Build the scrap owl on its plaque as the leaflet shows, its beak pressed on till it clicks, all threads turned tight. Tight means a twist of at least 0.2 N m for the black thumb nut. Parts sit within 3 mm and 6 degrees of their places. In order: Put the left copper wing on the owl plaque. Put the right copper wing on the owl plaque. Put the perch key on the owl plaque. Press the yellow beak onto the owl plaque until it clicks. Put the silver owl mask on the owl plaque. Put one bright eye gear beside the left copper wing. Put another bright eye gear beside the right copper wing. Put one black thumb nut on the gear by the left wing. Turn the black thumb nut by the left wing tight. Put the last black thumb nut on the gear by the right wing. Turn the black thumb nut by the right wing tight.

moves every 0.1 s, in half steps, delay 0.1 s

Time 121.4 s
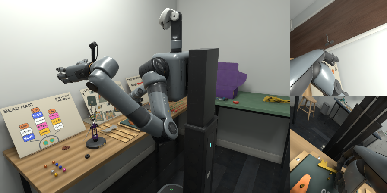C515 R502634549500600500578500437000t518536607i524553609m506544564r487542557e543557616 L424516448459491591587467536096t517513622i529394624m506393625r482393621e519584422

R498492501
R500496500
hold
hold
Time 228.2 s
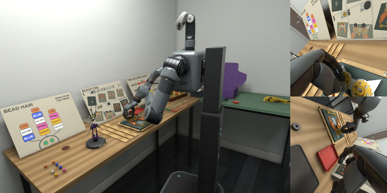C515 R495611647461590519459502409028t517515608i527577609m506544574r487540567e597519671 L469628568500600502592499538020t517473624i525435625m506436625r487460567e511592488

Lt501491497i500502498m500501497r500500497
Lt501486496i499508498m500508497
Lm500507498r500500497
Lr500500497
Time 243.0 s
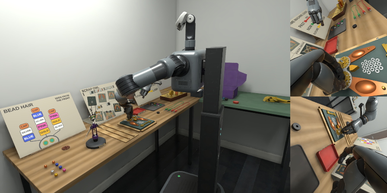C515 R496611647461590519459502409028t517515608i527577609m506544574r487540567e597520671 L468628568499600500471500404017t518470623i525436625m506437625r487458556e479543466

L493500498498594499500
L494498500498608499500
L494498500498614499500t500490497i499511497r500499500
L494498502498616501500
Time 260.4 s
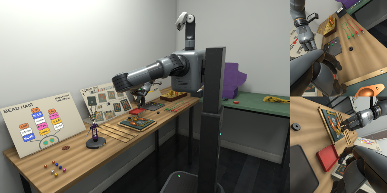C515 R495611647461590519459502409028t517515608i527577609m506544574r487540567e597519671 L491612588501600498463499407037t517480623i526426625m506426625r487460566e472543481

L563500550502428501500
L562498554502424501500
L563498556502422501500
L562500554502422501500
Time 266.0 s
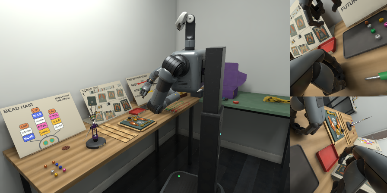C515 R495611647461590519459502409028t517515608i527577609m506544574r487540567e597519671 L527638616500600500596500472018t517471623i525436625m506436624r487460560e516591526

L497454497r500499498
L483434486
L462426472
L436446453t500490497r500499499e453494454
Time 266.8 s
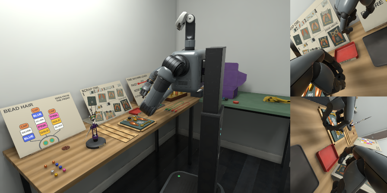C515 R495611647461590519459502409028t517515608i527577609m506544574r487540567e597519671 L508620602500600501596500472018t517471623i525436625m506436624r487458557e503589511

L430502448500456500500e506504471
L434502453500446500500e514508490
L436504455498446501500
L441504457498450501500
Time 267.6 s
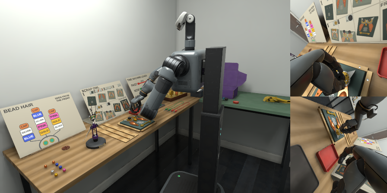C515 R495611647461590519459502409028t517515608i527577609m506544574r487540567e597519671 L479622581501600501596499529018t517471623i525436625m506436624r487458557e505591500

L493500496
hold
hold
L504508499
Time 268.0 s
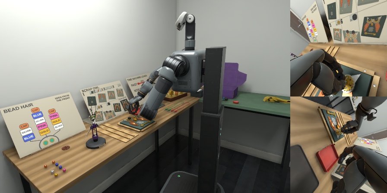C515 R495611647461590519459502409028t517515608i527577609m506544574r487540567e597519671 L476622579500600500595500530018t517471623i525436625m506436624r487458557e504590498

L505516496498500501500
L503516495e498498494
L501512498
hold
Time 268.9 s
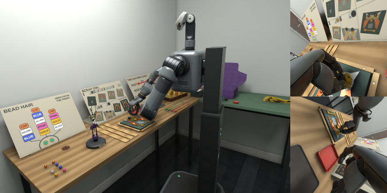C515 R495611647461590519459502409028t517515608i527577609m506544574r487540567e597519671 L477625579499600499595501530018t517471623i525436625m506436624r487458557e505590498

L501502502
L500504500
L500504500500502500500
L500504500
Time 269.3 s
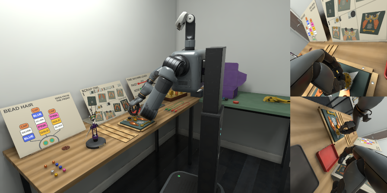C515 R495611647461590519459502409028t517515608i527577609m506544574r487540567e597519671 L477625579499600500595500530018t517471623i525436625m506436624r487458557e505590498

L500506500
L500506500
L500506500
L499508498
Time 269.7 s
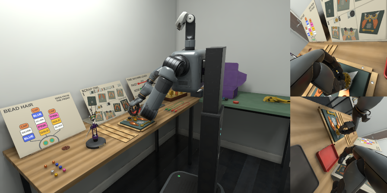C515 R495611647461590519459502409028t517515608i527577609m506544574r487540567e597519671 L477626579499600500596501529018t517471623i525436625m506436624r487458557e505590498

L500500500
hold
hold
hold
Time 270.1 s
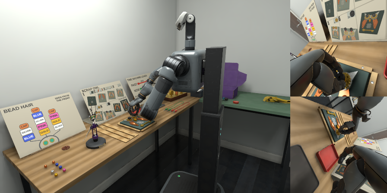C515 R495611647461590519459502409028t517515608i527577609m506544574r487540567e597519671 L477626579499600500596501529018t517471623i525436625m506436624r487458557e505590498

hold
hold
L499500498
hold
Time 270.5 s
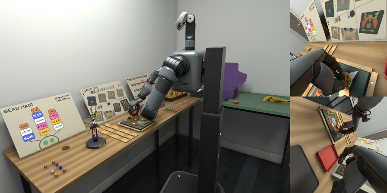C515 R495611647461590519459502409028t517515608i527577609m506544574r487540567e597519671 L477626579499600500596501529018t517471623i525436625m506436624r487458557e505590498

L499498498
L499498496
L499500496
L500502500
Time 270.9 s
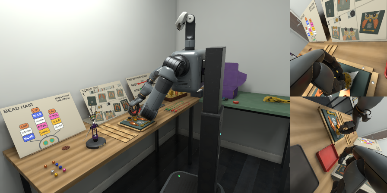C515 R495611647461590519459502409028t517515608i527577609m506544574r487540567e597519671 L477626579500600500596500529018t517471623i525436625m506436624r487458557e505590497

L500504500
L500506500
L500506500
L500506500
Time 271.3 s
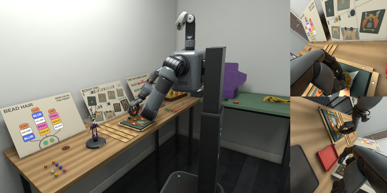C515 R495611647461590519459502409028t517515608i527577609m506544574r487540567e597519671 L477627579499600500596500529018t517471623i525436625m506436624r487458557e505590497

L500506500
hold
L501506498
hold
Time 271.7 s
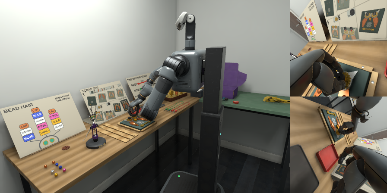C515 R495611647461590519459502409028t517515608i527577609m506544574r487540567e597519671 L477627579499600500596501529018t517471623i525436625m506436624r487458557e505590497

L500500500
hold
Lt501491498i500505498m500504499r500499500
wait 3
L499502498500548500500
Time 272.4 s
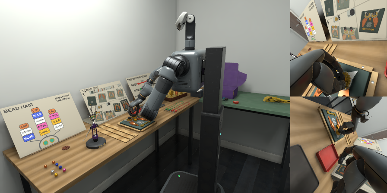C515 R495611647461590519459502409028t517515608i527577609m506544574r487540567e597519671 L477627579499600500596501529018t517471623i525436624m506436624r486457557e505590497

L501502498498596499500
L501502496498614499500e442432392
L501502496500616500500
L501502496500616500500
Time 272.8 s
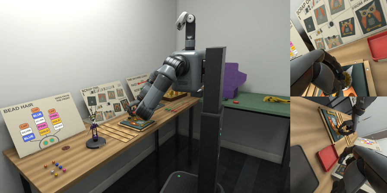C515 R495611647461590519459502409028t517515608i527577609m506544574r487540567e597519671 L477627579500600499596500473018t518471623i525436624m506436624r486457557e497582482

L501502496500618500500e445396435
L501504496499618498500
L499504496499614498500
L499504496501594498500
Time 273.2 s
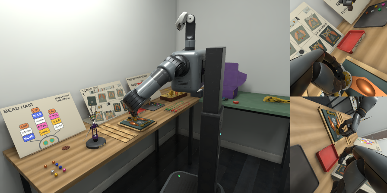C515 R495611647461590519459502409028t517515608i527577609m506544574r487540567e597520671 L477627579499600499539499408018t517470623i525436624m506436624r486457557e485561468

L497504497501576498500
L497504497499570498500
L496504495498568501500
L495506497498566501500
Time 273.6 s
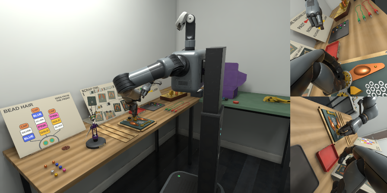C515 R495611647461590519459502409028t517515608i527577609m506544574r487540567e597519671 L476627579500600500477500403018t517470623i525436624m506436624r486457557e473540475

L495504497498568499500e489508539
L495504497498574499500
L496506499498592501500
L496504499498610501500t499493498m500506498
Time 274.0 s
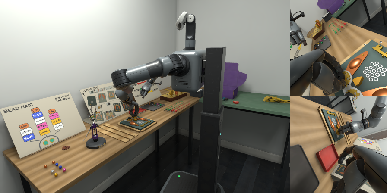C515 R496611647461590519459502409028t517515608i527577609m506544574r487540567e597519671 L476627579500600500431500427018t518470623i525435624m506436624r486457557e470539485

L496504501498616499500
L496504501496616501500
L498504501497616503500e504504603
L498504501496616501500e507488598
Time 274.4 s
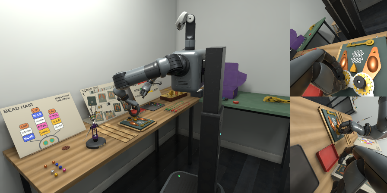C515 R495611647461590519459502409028t517515608i527577609m506544574r487540567e596519671 L476627579500600501400500504018t517470623i525435624m506436624r486457557e469544505

L498504501496618501500e510484589
L498504501498616501500
L500504500499616502500e511488549
L500504500499604502500t500494499i500503500m500503499
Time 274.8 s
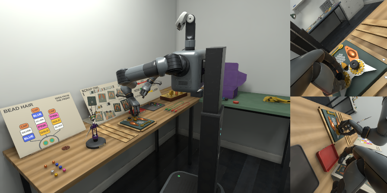C515 R495611647461590519459502409028t517515608i527577609m506544574r487540567e597519671 L476627579501600501439500579018t517471623i525436624m506436624r486457557e470542522

L500504500498562501500t500499500i500501500m500501500
L500504500498524501500t500501500i500499500m500499500
Lt500501500i500498500m500498500
Lt500501500i500497500m500497500
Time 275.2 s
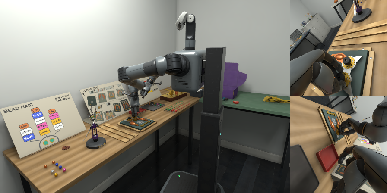C515 R495611647461590519459502409028t517515608i527577609m506544574r487540567e596519671 L477627579501600500484500599020t517472623i525436624m506436624r486457557e471540527

L500500500t500502500i500497500m500497500
Lt500504500i500496500m500496500
hold
Li500497500m500496500r500501504
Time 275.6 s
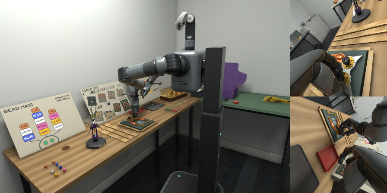C515 R495611647461590519459502409028t517515608i527577609m506544574r487540567e596519671 L476628579500600500485500599025t517475623i525433624m506433624r486457557e471540527

L500500500500490500500i500498500r500502506
L498498501501452502500t500501500i500498500r500503507e498502494
L498496501501412502500r500501506
L498498501500396500500
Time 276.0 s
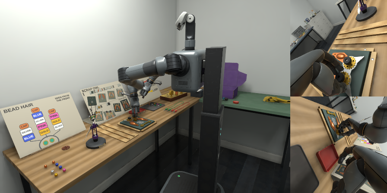C515 R495611647461590519459502409028t517515608i527577609m506544574r487540567e597519671 L476627579499600500469500595031t517477623i526429624m506429624r487459562e471540526

L498500499501396498500r500500503e490510453
L499500496502394499500
L499498498502394499500
L501500498501394498500e491498415
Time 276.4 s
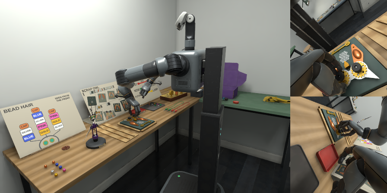C515 R495611647461590519459502409028t517515608i527577609m506544574r487540567e597519671 L476627579499600499410499544032t517477623i526429624m506429624r487460566e469543516

L501500498504394499500
L501500498502394499500
L501500496502394499500e506482408
L501500498504398499500
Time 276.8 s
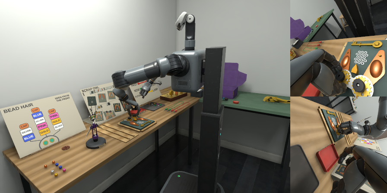C515 R495611647461590519459502409028t517515608i527577609m506544574r487540567e597520671 L476627579500600498406499466032t517477623i526429624m506429624r487460567e468542497

L501500498504404499500
L503502497502414499500
L504502501502426499500e516500449
L507500502504434501500e528538448
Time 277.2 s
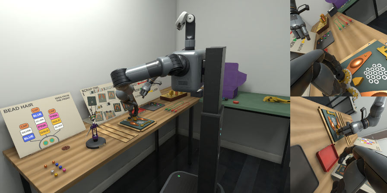C515 R495611647461590519459502409028t517515608i527577609m506544574r487540567e596519671 L475628578500600498453498412032t517477623i526429624m506429624r487460567e470537482

L507500502504432501500e545574441
L506500500502426501500
L504500501502420501500
L502498501502410501500
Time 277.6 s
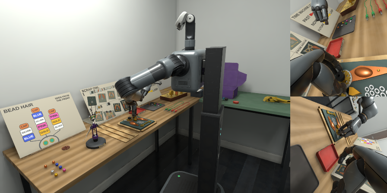C515 R495611647461590519459502409028t517515608i527577609m506544574r487540567e596519671 L476628578501600499504499400032t517477623i526429624m506429624r487460567e478550471

L501498504502400501500
L501498502503394503500
L501498502501392502500e556596554
L501498502501392502500
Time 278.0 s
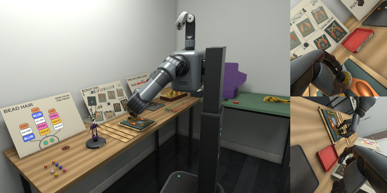C515 R495611647461590519459502409028t517515608i527577609m506544574r487540567e596519671 L477628578501600500570499429032t517477623i526429624m506429624r487460567e492571470

L501496504501394502500t500498500i500502500m500502500e549576592
L501496504498394501500t500492500i499507500m500507500
L501496504498400501500t500489500i499511500m500511500
L505498503499438502500t500495500i499506500m500505500
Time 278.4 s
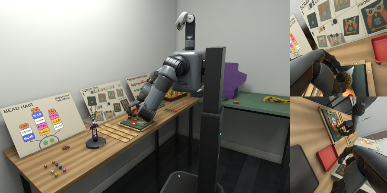C515 R495611647461590519459502409028t517515608i527577609m506544574r487540567e597519671 L476628579501600501600499502028t517475623i526431624m506431624r487460567e503588489

L502498501499478502500t501498499i500499500m500499500r500500499
Lt502494498i500500499m500501498r500500497
Lt502490497i500502499m500503498
L500498500498508501500r500500497
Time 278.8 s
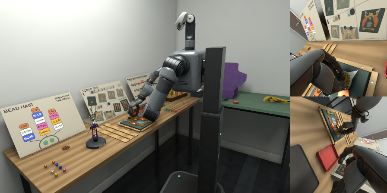C515 R495611647461590519459502409028t517515608i527577609m506544574r487540567e597519671 L477628579500600501596500530021t516472623i525434624m506434624r487460566e508592497

L500498500498550501500t501489498i500506499m500505499r500500497e467476452
L499498498499594502500r500500497
L499498496499612502500m500506499r500500497
L499500496498616501500t501489497r500500497e443418400
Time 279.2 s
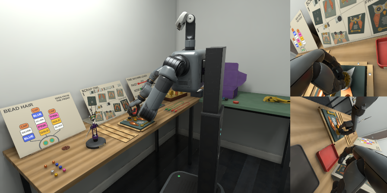C515 R495611647461590519459502409028t517515608i527577609m506544574r487540567e597519671 L477628579499600500600501493018t517470623i525436624m506436624r487460562e502587487

L499500498499616498500
L499500498499616498500m500504498r500499498
L499502496500614500500e438390460
L499502496500610500500
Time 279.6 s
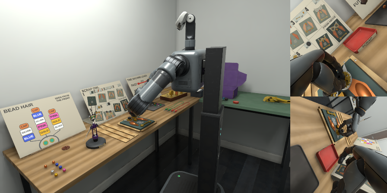C515 R495611647461590519459502409028t517515608i527577609m506544574r487540567e596519671 L477628579499600499558500419018t518470623i525436624m506436624r487460559e490568469

L497502497501596498500t499489497r500499498
L498502499501578498500
L496502499499568498500
L495502497498566499500e462438553
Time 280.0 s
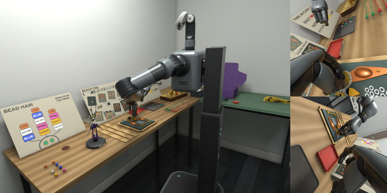C515 R495611647461590519459502409028t517515608i527577609m506544574r487540567e596519671 L477627578499600501490501401018t517470623i525436625m506436624r487458557e476545472

L493502498498568501500
L494500500498570501500e487510541
L496500501498576501500t500491497i500507498m500506498r500499500
L496500501499594498500
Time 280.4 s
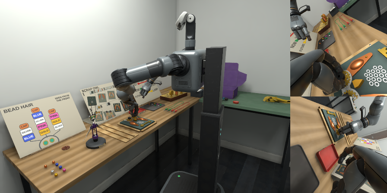C515 R496611647461590519459502409028t517515608i527577609m506544574r487540567e597519671 L476627578499600500442500418018t517469623i525435625m506435624r487458556e470539482

L495500504498610499500
L495500504498616501500
L497500503498616501500
L497500503498616501500e504502603
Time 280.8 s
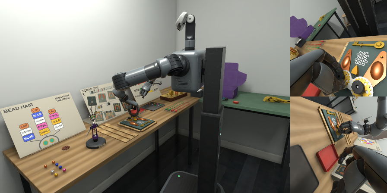C515 R495611647461590519459502409028t517515608i527577609m506544574r487540567e597519671 L476627579500600501402500482017t517469623i525435625m506435624r486457556e469545499

L499500504498618501500e506484603
L499500504497618503500
L501500502497616503500e513484569
L501500502499616502500
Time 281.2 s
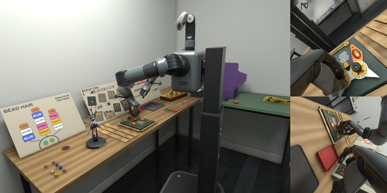C515 R495611647461590519459502409028t517515608i527577609m506544574r487540567e597520671 L476627579501600501424500565018t517469623i525435624m506435624r486457556e470543519

L501500502498602501500t499494499i500504499m500504499
L501500502498560501500t500498500i500501500m500501500
L500500500498524501500t501500500i500499500m500499500
Lt500501500i500498500m500498500
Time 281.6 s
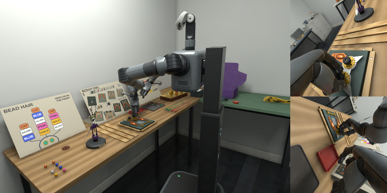C515 R495611647461590519459502409028t517515608i527577609m506544574r487540567e596519671 L476627580501600500483500598018t516470623i525435624m506435624r486457556e472541527

Lt500502500i500497500m500498500
Lt500502500i500497500m500497500
Lt500505500i500496500m500495500r500501502
Lt500505500r500502506
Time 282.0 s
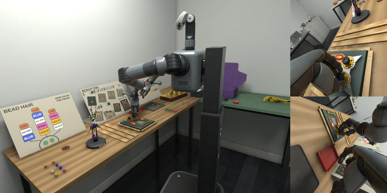C515 R495611647461590519459502409028t517515608i527577609m506544574r487540567e596519671 L476627580501600499486501599023t517472623i525432625m506433624r486457556e472541527

Li500497500r500503507
L502500499501490502500r500502506
L502500499502452501500t500501500r500500505e497502489
L499500498502412501500t500501500
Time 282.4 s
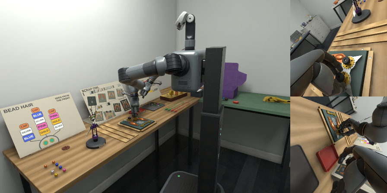C515 R495611647461590519459502409028t517515608i527577609m506544574r487540567e596519671 L476627580500600499483501598032t517477623i526429625m506428624r487460563e472541527

L498500499500396500500
L498500499502394499500r500500501e489510451
L497500497502394499500
L499498496502392499500e488502424
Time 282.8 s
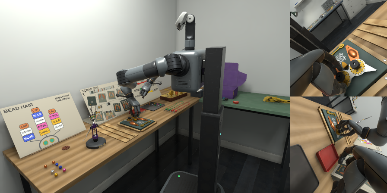C515 R495611647461590519459502409028t517515608i527577609m506544574r487540567e597519671 L476628579499600500422500562033t516477623i526428625m506428624r487460566e470543519

L499498498502392499500
L499498498502394499500
L501500496501394498500e501488406
L501500496504394499500
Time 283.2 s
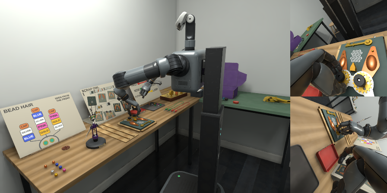C515 R495611647461590519459502409028t517515608i527577609m506544574r487540567e597520671 L476627579499600499401499486033t516478623i526428625m506428624r487460567e468544502

L501500498504398499500
L503500497502402499500e512472428
L504500499502412499500
L504500501504422499500e521508444
